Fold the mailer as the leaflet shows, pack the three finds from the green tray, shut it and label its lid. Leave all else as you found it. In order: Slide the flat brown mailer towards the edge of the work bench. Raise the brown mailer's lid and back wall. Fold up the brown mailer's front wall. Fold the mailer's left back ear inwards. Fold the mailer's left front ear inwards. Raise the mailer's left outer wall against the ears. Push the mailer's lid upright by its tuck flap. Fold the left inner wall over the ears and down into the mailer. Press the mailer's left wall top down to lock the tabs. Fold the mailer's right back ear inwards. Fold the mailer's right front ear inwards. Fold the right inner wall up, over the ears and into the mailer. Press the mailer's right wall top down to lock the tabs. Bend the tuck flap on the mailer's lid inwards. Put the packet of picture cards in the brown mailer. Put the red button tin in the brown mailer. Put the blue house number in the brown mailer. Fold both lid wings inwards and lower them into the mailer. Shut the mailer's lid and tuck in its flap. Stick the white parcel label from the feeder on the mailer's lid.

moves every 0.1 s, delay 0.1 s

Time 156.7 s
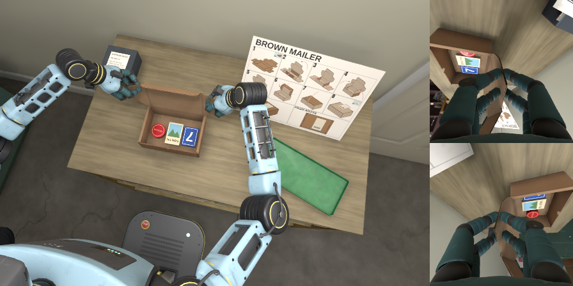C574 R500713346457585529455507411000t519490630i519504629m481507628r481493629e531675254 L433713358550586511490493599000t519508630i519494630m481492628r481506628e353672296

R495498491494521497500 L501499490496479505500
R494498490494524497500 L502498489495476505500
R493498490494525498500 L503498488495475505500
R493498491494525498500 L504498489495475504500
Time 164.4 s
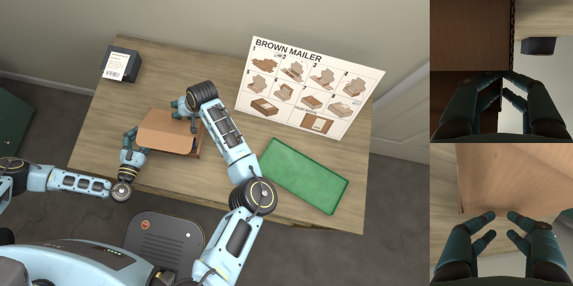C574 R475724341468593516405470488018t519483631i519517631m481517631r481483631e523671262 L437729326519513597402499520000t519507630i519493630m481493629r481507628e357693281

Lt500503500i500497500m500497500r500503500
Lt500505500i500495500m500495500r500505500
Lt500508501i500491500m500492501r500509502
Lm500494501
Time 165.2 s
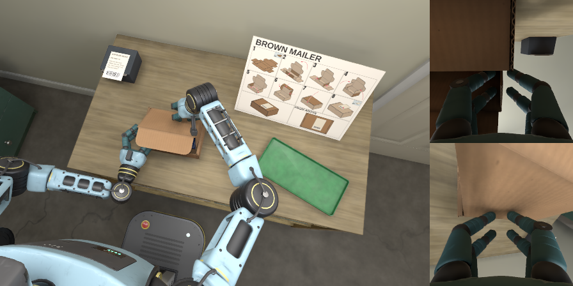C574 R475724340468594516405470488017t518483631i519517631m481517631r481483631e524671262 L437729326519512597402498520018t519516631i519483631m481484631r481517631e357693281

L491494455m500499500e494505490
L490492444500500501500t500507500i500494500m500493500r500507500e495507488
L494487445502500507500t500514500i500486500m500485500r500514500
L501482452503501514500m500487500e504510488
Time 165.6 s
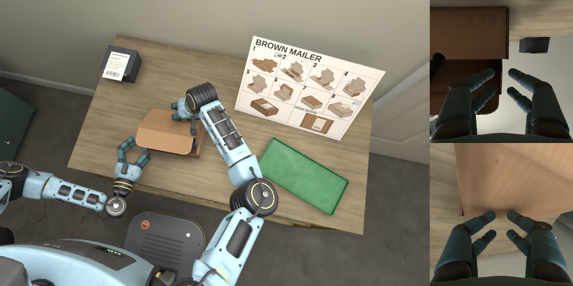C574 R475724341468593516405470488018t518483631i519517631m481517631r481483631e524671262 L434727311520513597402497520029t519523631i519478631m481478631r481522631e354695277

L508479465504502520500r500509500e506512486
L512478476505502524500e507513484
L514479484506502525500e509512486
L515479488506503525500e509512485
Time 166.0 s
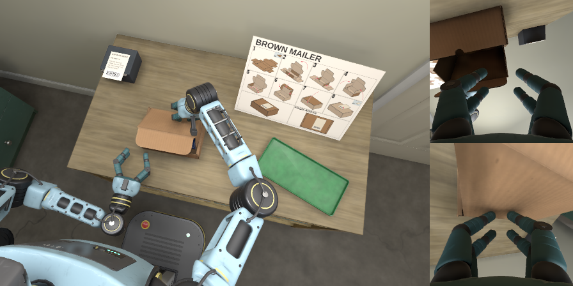C574 R475724340468593516405470488018t518483631i519517631m481517631r481483631e523671262 L437721301519513597406473522046t519531631i519469631m481469631r481531631e357699273

Rt501498500 L516480490505503525500e509512484
L516481491505503525500e511511487
L516482493506503525500e514508490
Rt501497501 L517483495506503525500e515508491
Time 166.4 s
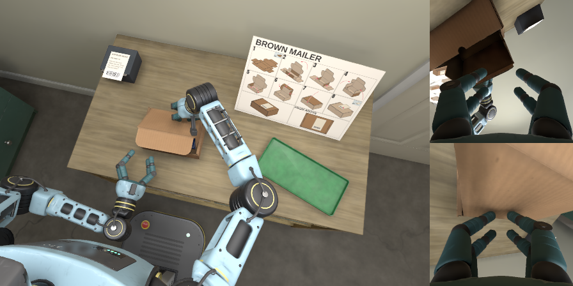C574 R475725341468593516405470488018t519483631i519517631m481517631r481483631e523671262 L442714299518512598418447522046t519531631i519469631m481469631r481531631e360702268

L517485497506503525500e517506494
L518486498506502525500e518504497
L518487498506503525500e518505495
L519487499506503525500e517504495
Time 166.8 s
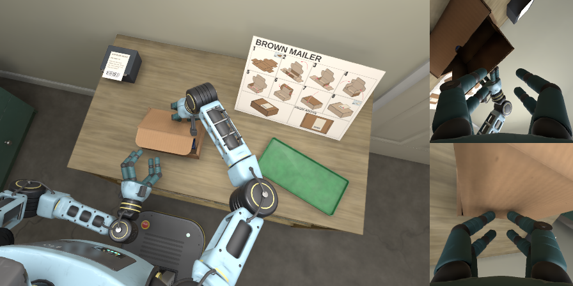C574 R475724341468593516405470488018t519483631i519517631m481517631r481483631e523671262 L447710298518511598434428520046t519531631i519469631m481469631r481531631e364704267

L519487500506503525500
L519487501507503525500
L519487503507503525500
L520488505507503524500
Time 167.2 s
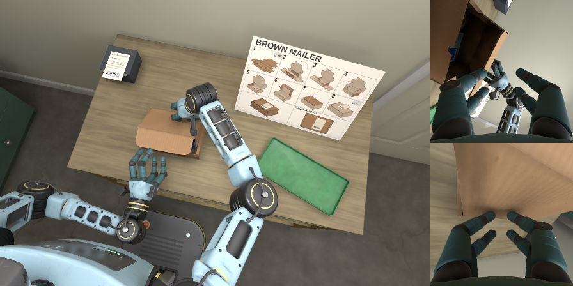C574 R475724340468593516405470488018t519483631i519517631m481517631r481483631e523671262 L454706298518509598460410516046t519531631i519469631m481469631r481531631e371705267

Rt500497501 L520489509507502524500
L521490512506502524500
L522489515507502525500
L521490515506502524500
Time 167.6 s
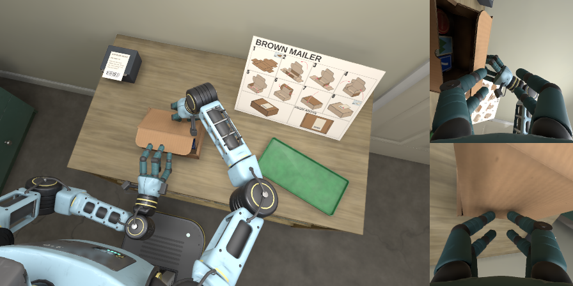C574 R475724340468593516405470488018t519483631i519517631m481517631r481483631e523671262 L461703302518507598486401509046t519531631i519469631m481469631r481531631e378703270

Rt500497502 L515493511505502517500
hold
L503498502501501504500
hold
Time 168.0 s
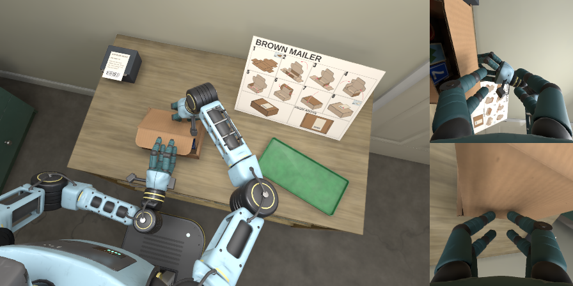C574 R475724340468593516405470488018t518483632i519517631m481517631r481483631e523671262 L465701305519505598501400505046t519531631i519469631m481469631r481531631e382701272

hold
hold
Rt501497500 L497507499
L496515500500501500500
L496521501499501500500
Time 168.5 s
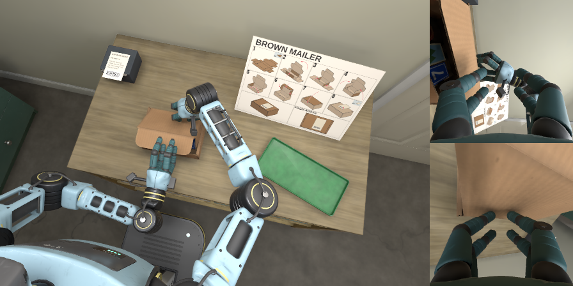C574 R475724340468593516405470488018t518483632i519517631m481517631r481483631e523671262 L465701305519505598501400505046t519531631i519469631m481469631r481531631e381701272

L497523503497501500500
L499523506493500501500
L501522509490500502500
R500502498 L502520513487500503500
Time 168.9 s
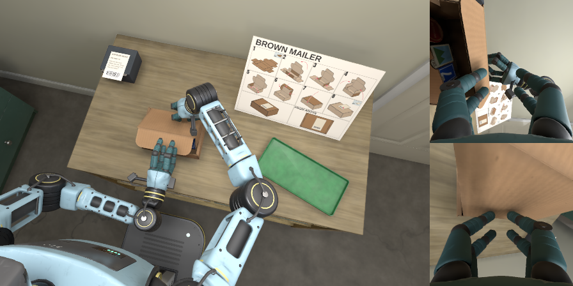C574 R475725340468593516405470488019t519482631i519517631m481517631r481483631e523671262 L464709306520509598502400509046t519531631i519469631m481469631r481531631e380702271

R500502497500501500500 L503517515486500503500
R499502497 L503515518485500503500
R499502497 L504513521485500502500e502496508
R499503497500501500500t500498501 L504510523487500502500m500498500e502494509
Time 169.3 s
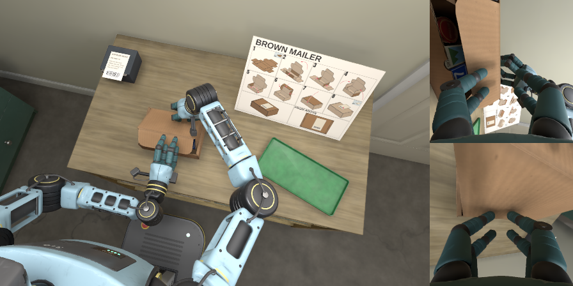C574 R474725340468593516405470488019t519482631i519517631m481517631r481483631e524671262 L465715311519525595505403524045t519531631i519470631m481470631r481531631e380702271

R499503497 L504507523490500502500i500498501m500498501
R499503497t501499501 L503504518494500501500m500498501
Lm500498501
hold
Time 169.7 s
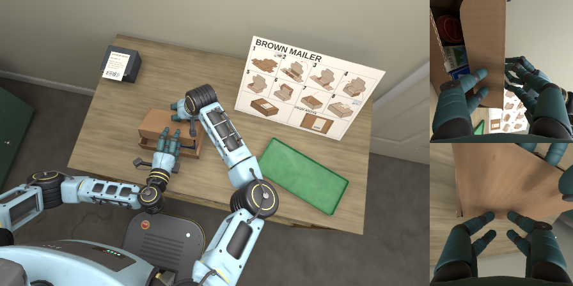C574 R474725340468593517405470489019t518482631i519517631m481517631r481483631e524671261 L467718317518536592507407535047t519531631i519468631m481469631r481531631e381700273

Rt501499500 L500499502500500500500
Rt501500500
Li500501500
R499502497 L500501500
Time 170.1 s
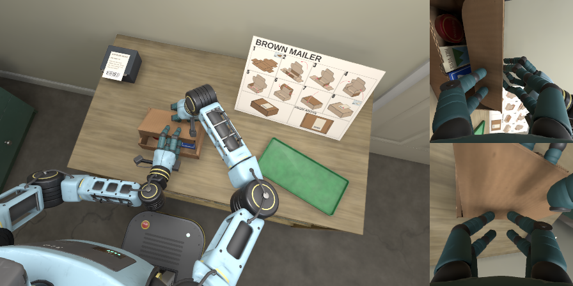C574 R474725340468593517405470489019t518482631i519517631m481517631r481483631e524671261 L467718318518536591507407536047t519531631i519468631m481468631r481531631e381700274

R500505494 L501508497499500500500
R501508491 L501515494497500501500
R501509490 L501518492495500501500i500501500m500501500
R500510490 L500517492494500501500m500501500
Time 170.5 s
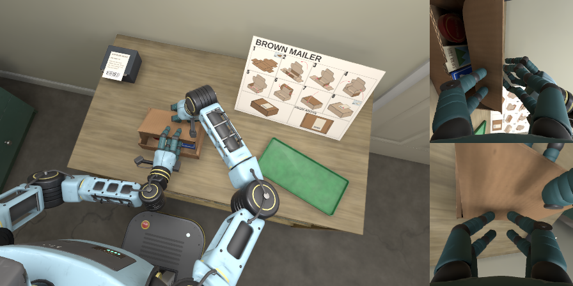C574 R474726339468593517405470489018t518483631i519517631m481517631r481483631e525672260 L467721317518539590508408538047t519531631i519468631m481468631r481531631e381701272

R499509491 L500515492493500501500
R499509493 L499513493493500501500i500502500
R499508494t502499501
R499507495 L499504496497500500500m500502500
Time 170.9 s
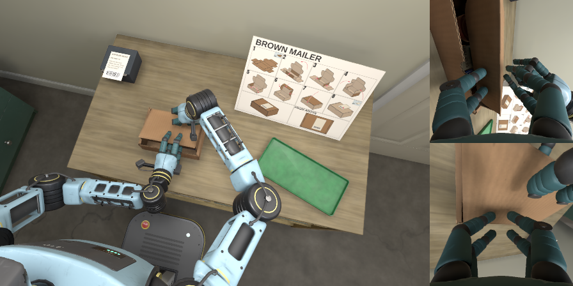C574 R475728337468593517405470489017t518483631i519517631m481517631r481483631e526673259 L467726314517546587509411545048t519531631i519467631m481467631r481531631e381702271

Rt502498501 L498500489m500503500
L497497481i500504499
R498507496 L495496473
R498509495t502496501 L490496472501500500500t500495500i500507499m500506499r500495500
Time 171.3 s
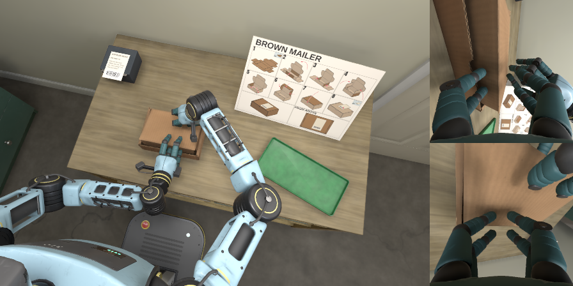C574 R475729337468593516405470489016t519485631i519517631m481517631r481483631e526673259 L466726311517548586509412547046t519531631i519469631m481468631r481531631e380703269

R499511495t501496501 L472496480503500500500i500505500m500506499
R499512495 L451495491505500499500i500504500m500505500
R499513495t500496501 L434494500507500499500t500495500i500504500m500505500r500495500
R499513496 L426494504508500498500t500499500i500501500m500501500r500499500
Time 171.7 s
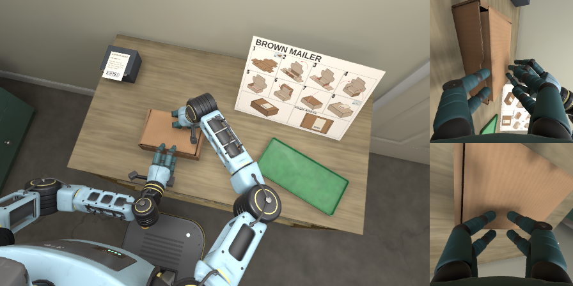C574 R474731336468593517405470489017t520484631i519517631m481517631r481483631e526674258 L460725305518546587509411545037t519527631i519474631m481473631r481527631e374704268

L424495509508499498500t500495499i500507498m500507498r500492498
R499506497t500495502 L425496515509499498500t500498500i500502500m500502500r500498500
R499498498 L431498527509499499500t500495499i500507498m500508498r500492498
R499488498t500494502 L438500539510500499500t500501501i500498501m500499501r500501501
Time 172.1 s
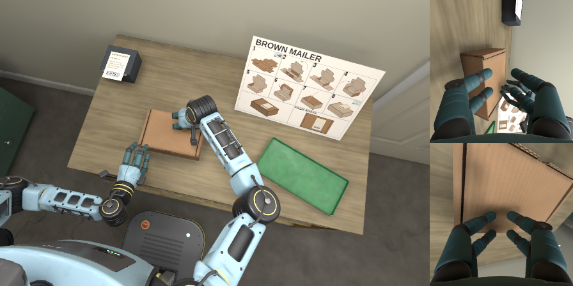C574 R474733335468593517405470489017t519484630i519517631m481517631r481483631e525675258 L434723309519537591507407536028t519522630i519478630m481478630r481522630e345697269

R499479498 L448503552510500499500t500496499i500506499m500506499r500494499
R500472500500502500500t500501500i500499500m500499500r500501500 L457504560509500498500t500502500i500497501m500497501r500503501
R498472508499506498500t500507498i500493498m500493498r500507498 L463506564509500498500t500501501i500498501e478473511
R496475518498510495500t500507499i500497500m500497500r500503500 L466507566508501498500
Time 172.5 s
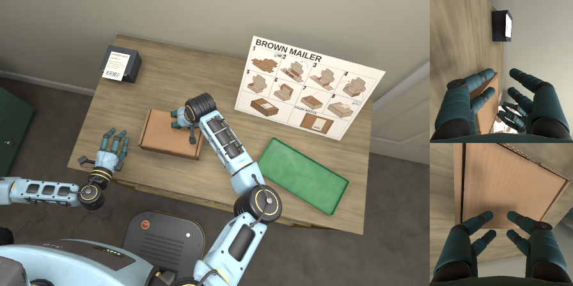C574 R474727335469594517405470490020t519480632i519516631m481517631r481483631e527673258 L418724325520527594505404527025t519521630i519480630m481481630r481520630e333687271

R494478527497514493500t500506498i500492498m500492498r500508498 L466508568508501499500
R492479531497515492500t500501500i500501501m500500501r500500501 L466508569508501499500
R492479532497516492500t500504499i500494498m500494498r500507498 L468509569508500498500
R493480529497516492500t500499501i500503501m500503501r500497501 L471512567508500498500
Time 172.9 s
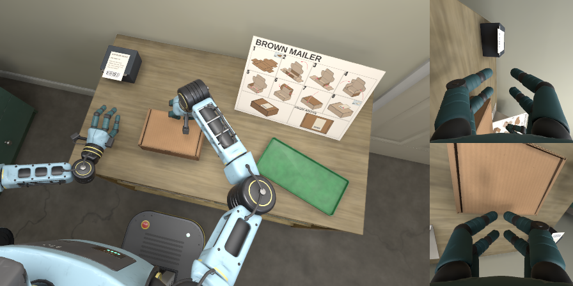C574 R473721342476596517403476502008t519487630i519511630m481511630r481489630e521669265 L409727344521519596504402519028t519522632i519478631m481478631r481522631e331683274

R495485520498512494500 L479521564506500499500
L487529558504500500500
L494525540502500500500
L499516521501500500500
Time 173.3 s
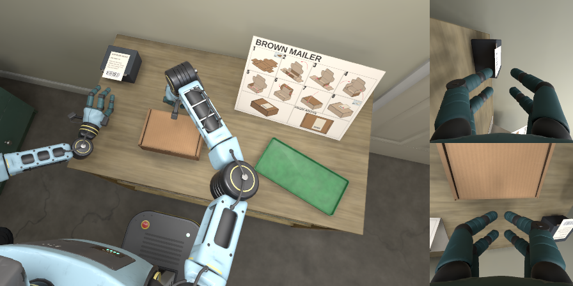C574 R471716350485598517403483517011t519486631i519513631m481513631r481487631e512664271 L401732365522511597502401511028t519522632i519478631m481478631r481522631e335684277

L500506507
hold
hold
hold
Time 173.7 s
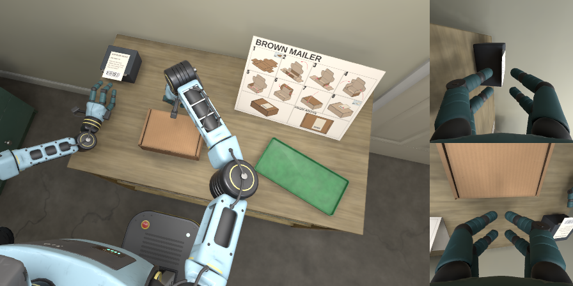C574 R471715350486598517403483517012t519486631i519514631m481514631r481486631e511664271 L400736371522510597502401510028t519522632i519478631m481478631r481522631e339686279

R501500499
hold
L502499499
hold
L502499499
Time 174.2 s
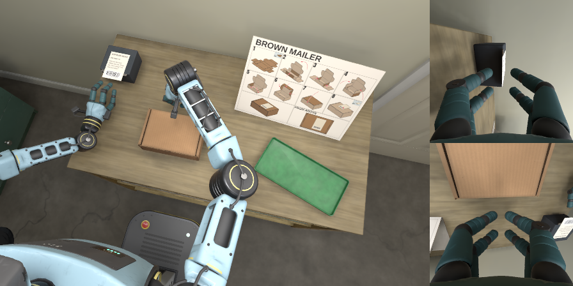C574 R471716351486598517403483517012t519486631i519514631m481514631r481486631e511664271 L401736371522510597502401510028t519522632i519478631m481478631r481522631e340686279

R501500499
hold
L501499499
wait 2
L502499504
L503499510
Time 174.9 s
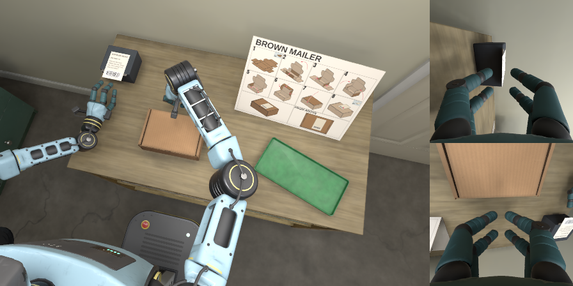C574 R471716351486598517403483517012t519486631i519514631m481514631r481486631e511664271 L401736371522510597502401510028t519522632i519478631m481478631r481522631e340686279

L504499514
L503499516t500494499i500504500m500504500r500496500
L504499516
L504498516i500505500m500504500r500496500
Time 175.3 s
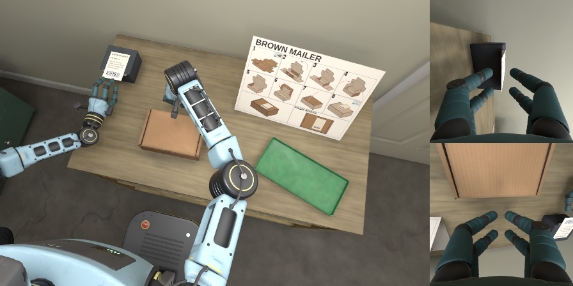C574 R471716351486598517403483517012t519486631i519514631m481514631r481486631e511664271 L402736376522510597502401510024t519520631i519479631m481479631r481521631e342686280

L504499515t500499500i500502500m500502500
L504499515t500496499i500507498m500507498r500493498
Lt500499500i500502500m500502500r500498500
Lt500496499i500506498m500506498r500494498
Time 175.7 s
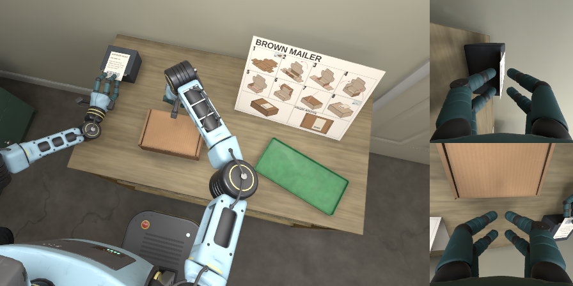C574 R471716351486598517403483517012t519486631i519514631m481514631r481486631e511664271 L403736381522510597502401510015t519515630i519485630m481484630r481516630e346687282

L501499501t500502501i500498501m500498501r500501501
Lt500497501i500503501m500502501r500498501
Lr500498501
L500499499t500495500m500503501r500497501
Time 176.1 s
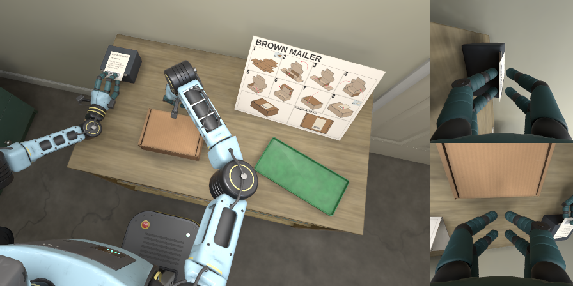C574 R471716351486598517403483517012t519486631i519514631m481514631r481486631e511664271 L403736382522510597502401510012t519514631i519486631m481485631r481514631e348687283

Lt500495500i500505500m500504500r500496500
Lt500495500i500505500m500505500r500496500
Lt500495500i500505500m500505500r500495500
Lt500495500i500505500m500505500r500495500
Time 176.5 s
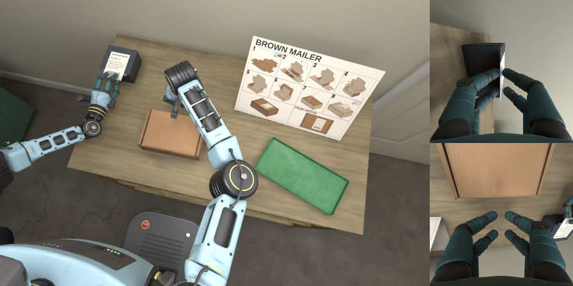C574 R471716351486598517403483517012t519486631i519514631m481514631r481486631e511664271 L403736382522510597502401510000t519507631i519492631m481491631r481509631e348687283

Lt500499500m500505500r500495500
Lt500497499i500503499m500502499r500498499
Lt500494497i500508496m500506497r500494497
Lt500491495i500512493m500511494r500489494
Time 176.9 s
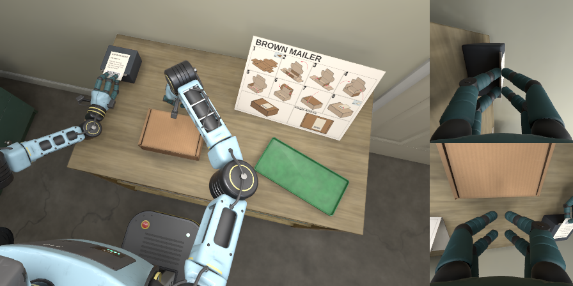C574 R471716351486598517403483517012t519486631i519514631m481514631r481486631e511664271 L403736382522510597502401510000t519506632i519493631m481493631r481507631e348687283

Lt500491495i500513493m500511494r500489494
Lt500492496
hold
hold
hold
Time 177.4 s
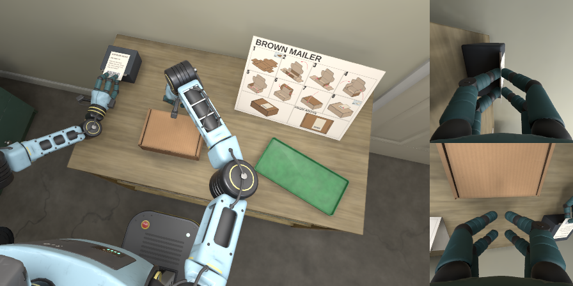C574 R471716351486598517403483517012t519486631i519514631m481514631r481486631e511664271 L403736382522510597502401510000t519505631i519494631m481494630r481506630e348687283

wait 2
L500498498
L500494498499500500500
L500488498498500500500
L500480498497500501500e488488504
L500472498496500501500
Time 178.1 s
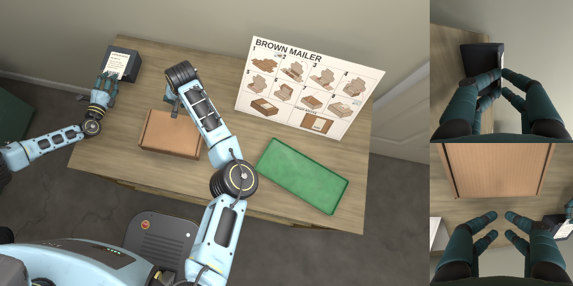C574 R471716351486598517403483517012t519486631i519514631m481514631r481486631e511664271 L403735382522512597502401512000t519505631i519494631m481494630r481506630e347686283

L500465495496501501500
L499462492495501501500
L498461485495501501500
L497464480495500501500
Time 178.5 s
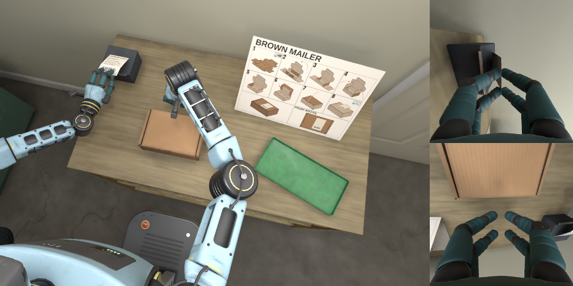C574 R471716351486598517403483517012t519486631i519514631m481514631r481486631e511664271 L403723380522518596504402517000t519505631i519494631m481494630r481506630e338679284

L497473482
hold
R501499498
hold
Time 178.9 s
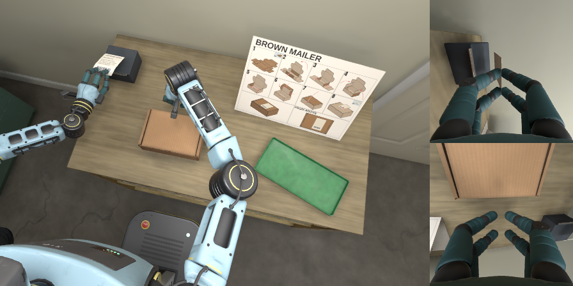C574 R471716350486598517403483517012t519486631i519514631m481514631r481486631e511664271 L402717376522521595505402520000t519505631i519494631m481494630r481506630e333675282

hold
hold
hold
hold
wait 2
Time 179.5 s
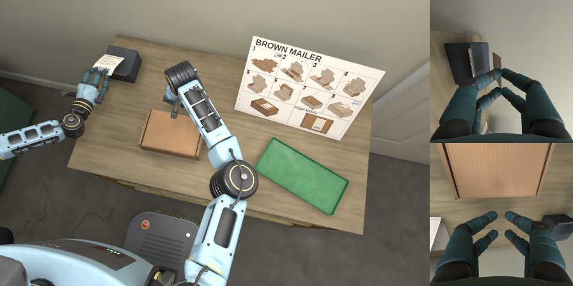C574 R471716351486598517403483517012t519486631i519514631m481514631r481486631e511664271 L402717376522521595504402520000t519505631i519494631m481494630r481506630e333675282

hold
R501499498499501500500 L517499482499500500500
R502500496498501501500 L535498466
R503500496498501501500 L549498453498500501500
L555498449
R502499498 L557499447498500501500e528519506
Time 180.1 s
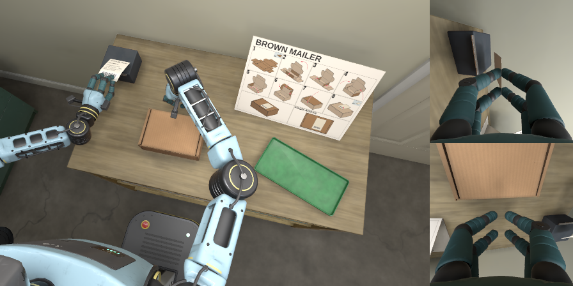C574 R471716350485598516403483518012t519486631i519514631m481514631r481486631e511664271 L410717368521522595504402521000t519505631i519494631m481494630r481506630e335677282

L557499447
L557499447498500500500
L556499447498500500500
L557499446498499500500
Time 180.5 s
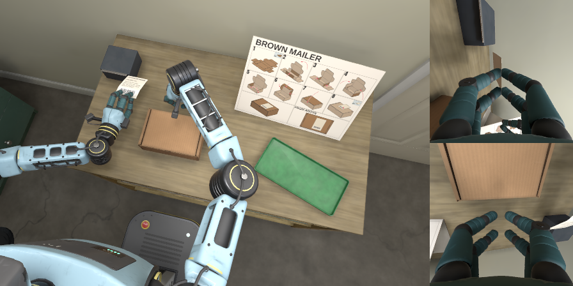C574 R472716350485598515403482519012t519486631i519514631m481514631r481486631e511664271 L427716352521524595505403523000t519505631i519494631m481494630r481506630e344684284

L557499446498499501500
L557499446498500501500
L556499448498500501500
L552501453497500500500e553516492
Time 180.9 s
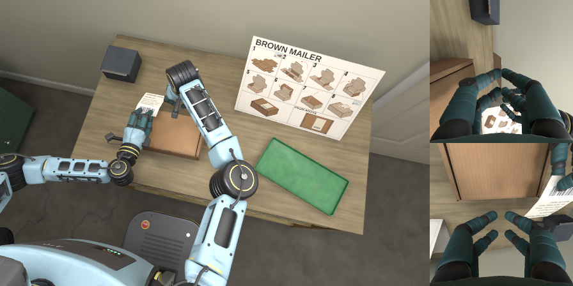C574 R472716350485598515403482519012t519486631i519514631m481514631r481486631e511664271 L447716333520526594506404526000t519505631i519494631m481494630r481506630e363694282

L547503460497500500500
L540507471496500501500
R499503498 L532511482495500501500
R498521492e502507497 L520514491
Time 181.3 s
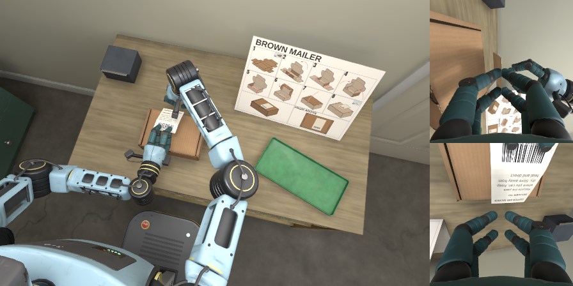C574 R472716350485598515403482519012t519486631i519514631m481514631r481486631e511664271 L462718321519530593506405529000t519505631i519494631m481494630r481506630e377697279

R497540486 L510515496497501500500
R496546482 L503515497498501500500
R496541482 L499514497498501500500
R497529486500500500500 L498513495497500501500
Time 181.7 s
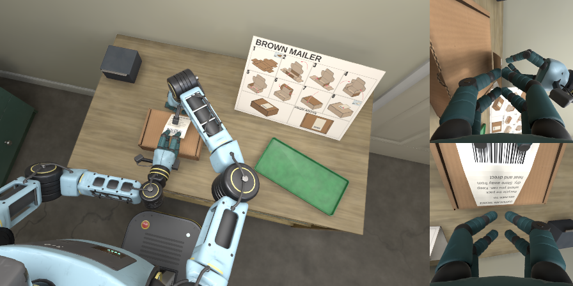C574 R471727346485598515403483519012t519486631i519514631m481514631r481486631e513669269 L466723320520533592507406532000t519505631i519494631m481494630r481506630e380698277

R498520491 L498512493496500501500
R499514496 L498512493495500501500
R499511498 L498511493495500501500
R499508498 L498508495
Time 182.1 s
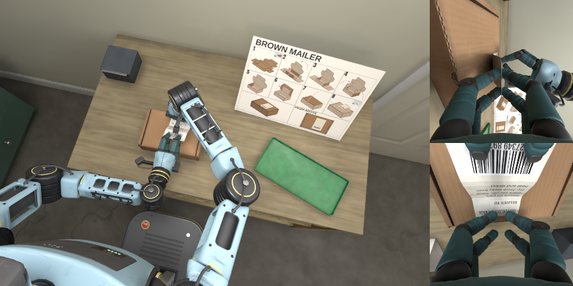C574 R471733344485598515403483519011t519487631i519514631m481514631r481486631e513671267 L466727318519536591508407535000t519506631i519494630m481494630r481506630e379699276

Rt499498501
R498507499
Rt500497502 L500501500499500500500
Rt500496503 L500500500
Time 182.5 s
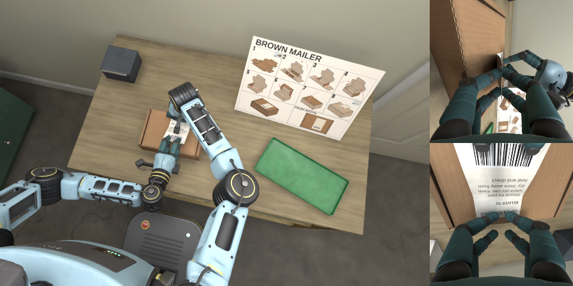C574 R471733343486598515403483519009t518489629i519514631m481514631r481486631e513671268 L465729317519539590508408538000t519506631i519494630m481494630r481506630e379699276

Rt500495503
Lt500494497i500509496m500507497r500493497
Rt500494503 Lt500498499i500503499m500502499r500498499
Lt500501500i500499500m500499500r500501500
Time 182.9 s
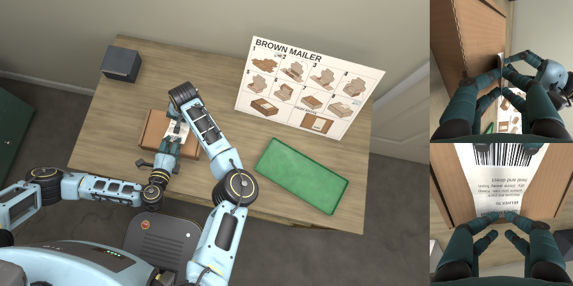C574 R471733344486598514403483519009t518489630i519514631m481514631r481486631e512671268 L466729317519540590508408539000t519506631i519494630m481494630r481506630e379699276

Rt501493503 Lt500503500i500497500m500497500r500503500
Lt500505500i500495500m500495500r500505500
Rt501493504 Lt500509500i500491500m500491500r500508500
Rt500492504 Lt500507500i500490500m500494500r500506500
